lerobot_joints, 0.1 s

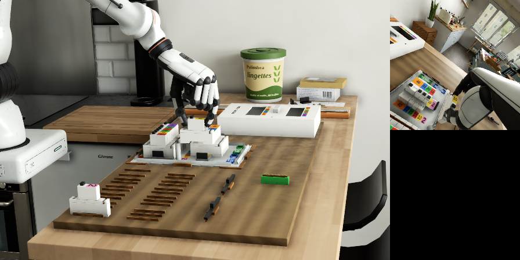R joints -1 5 118 -9 23 -2, 632 25 143, 0 0 -100, 100 -1 0, 23, tips 22 35 176, 22 95 178, 9 64 89, -15 61 79, -31 59 72. Torso joints 582. Base. Camera 1034 -1577 544, -24 94 -25, 97 24 -4
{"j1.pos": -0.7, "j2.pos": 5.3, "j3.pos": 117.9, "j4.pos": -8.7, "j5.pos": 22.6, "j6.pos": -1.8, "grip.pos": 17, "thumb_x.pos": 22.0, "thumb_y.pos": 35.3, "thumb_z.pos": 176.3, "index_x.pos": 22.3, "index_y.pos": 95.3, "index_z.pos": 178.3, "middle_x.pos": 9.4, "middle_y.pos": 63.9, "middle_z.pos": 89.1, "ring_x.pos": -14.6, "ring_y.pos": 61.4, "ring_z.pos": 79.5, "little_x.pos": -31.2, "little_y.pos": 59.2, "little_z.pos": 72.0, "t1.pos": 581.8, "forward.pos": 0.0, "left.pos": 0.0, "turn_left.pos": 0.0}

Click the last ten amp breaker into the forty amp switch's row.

{"j1.pos": -5.9, "j2.pos": 7.0, "j3.pos": 117.3, "j4.pos": -17.0, "j5.pos": 21.9, "j6.pos": 11.0, "grip.pos": 6, "thumb_x.pos": 23.7, "thumb_y.pos": 57.8, "thumb_z.pos": 170.7, "index_x.pos": 25.1, "index_y.pos": 72.6, "index_z.pos": 172.0, "middle_x.pos": 9.4, "middle_y.pos": 63.2, "middle_z.pos": 88.7, "ring_x.pos": -15.0, "ring_y.pos": 61.8, "ring_z.pos": 79.1, "little_x.pos": -30.2, "little_y.pos": 58.5, "little_z.pos": 72.8, "t1.pos": 581.8, "forward.pos": -0.1, "left.pos": 0.0, "turn_left.pos": 0.0}
